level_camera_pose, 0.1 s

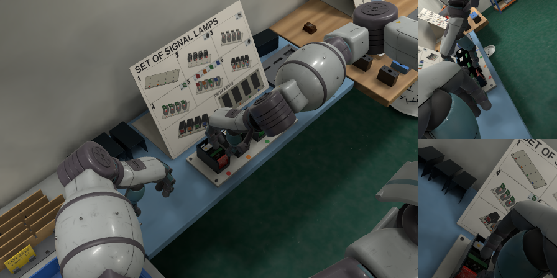R 40 1071 828, -3 100 4, -73 -4 69, 21, tips 22 40 153, 30 80 155, 6 81 155. L -138 1007 620, 0 100 1, -72 0 -70, 62, tips 21 -16 153, 30 -99 155, 5 -99 155. Base. Camera 1173, 0 78 62, 100 0 0
R510768457497600504427496569021t500500500i500500500m500500500 L465752405500600501428500430062t500500500i500500500m500500500 B500500500

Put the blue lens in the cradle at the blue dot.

R518765467497600503428496569020t500499500i500498500m500497499 L466752405500600501428500430062
